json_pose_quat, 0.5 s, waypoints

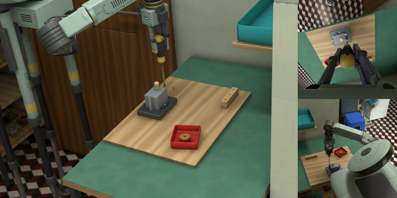R 639 40 257, 1 0 -100, 24 97 0, 31. Base. Camera 1503 -1283 1008, -49 70 -52, 85 52 -11
{"arm": {"position": [0.639, 0.040, 0.257], "rotation": [0.003, 0.119, 0.993, 0.002], "gripper": 0.031}, "base": [0.000, 0.000, 0.000]}

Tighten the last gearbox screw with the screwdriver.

{"arm": {"position": [0.642, 0.042, 0.253], "rotation": [-0.001, 0.469, 0.883, 0.001], "gripper": 0.000}}
